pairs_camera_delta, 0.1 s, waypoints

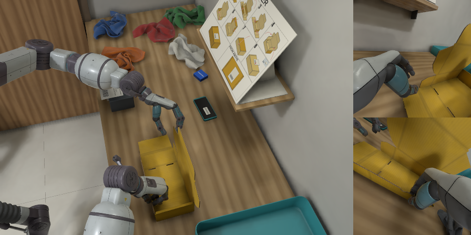R -93 303 1286, -12 65 75, 96 -12 25, 0, tips 21 49 152, 28 66 153, 6 67 154. L -27 51 1452, 20 97 12, -98 20 0, 34, tips 21 -31 153, 30 -85 154, 6 -85 154. Base. Camera 1239, 0 -63 -78

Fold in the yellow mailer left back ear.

R: position x=-2 y=+6 z=+6 rotation rx=-0.2 ry=-0.4 rz=+0.5 thumb thumb_x=+4 thumb_y=+30 thumb_z=-14 index index_x=+0 index_y=-17 index_z=-8 middle middle_x=+1 middle_y=-11 middle_z=-6 | L: position x=+1 y=+0 z=+0 rotation rx=+0.2 ry=-0.1 rz=-0.2 thumb thumb_x=+0 thumb_y=+0 thumb_z=+0 index index_x=+0 index_y=+1 index_z=+0 middle middle_x=+0 middle_y=-1 middle_z=+0 | base forward=+0 left=+1 turn_left=+0.0
